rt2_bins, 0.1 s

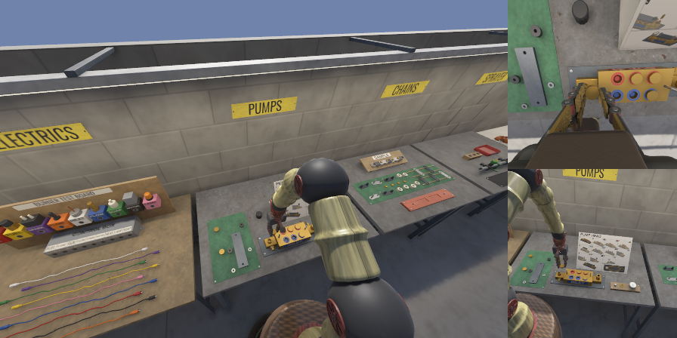R 523 114 137, 1 1 -100, 35 -94 -1, 30. Base. Camera 61 199 1058, 72 5 -69, 7 -100 0

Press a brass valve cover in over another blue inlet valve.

0 129 110 133 128 128 128 254 128 128 128
